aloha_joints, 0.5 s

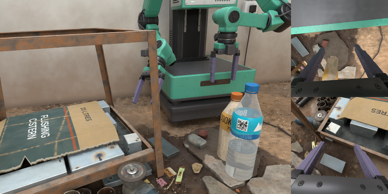R joints -46 6 -4 112 -49 -42 -85, 304 -330 189, 55 -45 -70, -77 -61 -22, 80. L joints 35 27 -87 124 36 -97 92, 270 -1 236, 0 0 -100, 0 100 0, 80. Torso joints 222. Camera 993 -455 471, -92 18 -36, 20 98 -3
[0.604, 0.470, -1.516, 2.162, 0.634, -1.698, 1.602, 1.00, -0.810, 0.103, -0.076, 1.963, -0.849, -0.738, -1.491, 1.00, 0.222]

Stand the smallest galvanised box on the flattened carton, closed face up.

[0.603, 0.470, -1.516, 2.159, 0.634, -1.696, 1.601, 1.00, -0.388, 0.077, -0.078, 1.716, -0.688, -1.085, -1.633, 0.90, 0.222]
